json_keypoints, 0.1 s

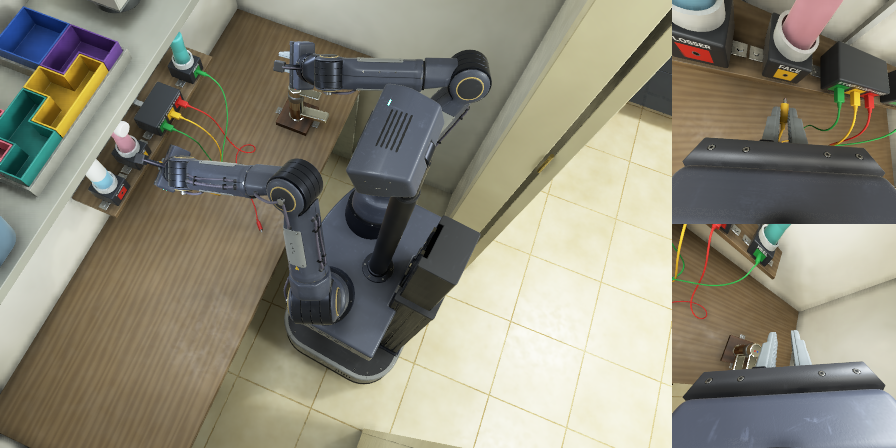R 427 -287 398, 75 -29 -60, 32 -63 70, 20. L 596 72 252, 63 -19 -75, 9 -95 31, 11. Base. Camera -83 429 1526, 15 -32 -94, -88 -48 3
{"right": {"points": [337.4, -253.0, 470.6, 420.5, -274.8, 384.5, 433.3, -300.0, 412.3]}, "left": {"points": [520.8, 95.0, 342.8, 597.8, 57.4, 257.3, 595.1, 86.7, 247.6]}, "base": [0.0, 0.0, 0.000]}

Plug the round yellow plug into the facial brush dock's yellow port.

{"right": {"points": [337.4, -252.9, 470.6, 420.5, -274.7, 384.5, 433.3, -299.9, 412.4]}, "left": {"points": [526.2, 94.8, 344.6, 603.0, 63.3, 257.4, 600.9, 82.6, 251.0]}, "base": [0.1, -0.1, 0.000]}
